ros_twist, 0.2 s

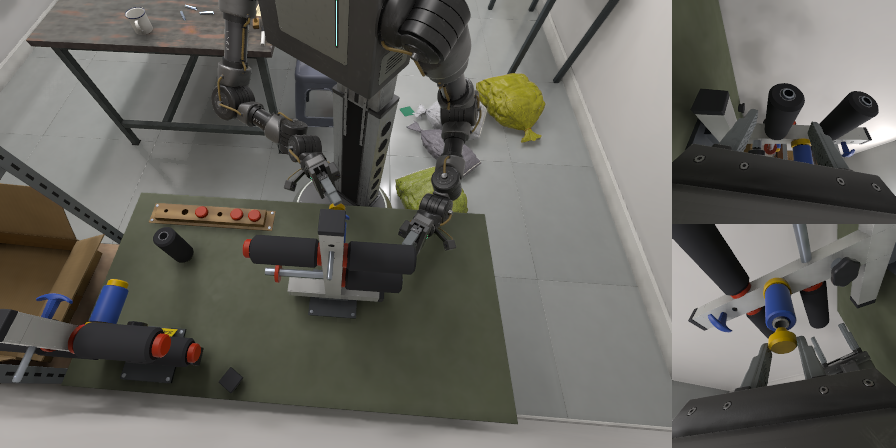R 353 263 230, 42 90 9, -10 14 -98, 36. L 343 449 151, 99 6 15, -14 -10 98, 71. Base. Camera 651 505 884, -35 -29 -89, -64 77 0

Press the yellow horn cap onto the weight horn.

right_twist: {linear: {x: 0.002, y: 0.004, z: 0.000}, angular: {x: 0.00, y: 0.00, z: 0.00}}
right_gripper: {position: 0.000}
left_twist: {linear: {x: 0.000, y: 0.000, z: 0.000}, angular: {x: 0.00, y: 0.00, z: 0.00}}
left_gripper: {position: 0.071}
cmd_vel: {linear: {x: 0.000, y: 0.000}, angular: {z: 0.00}}
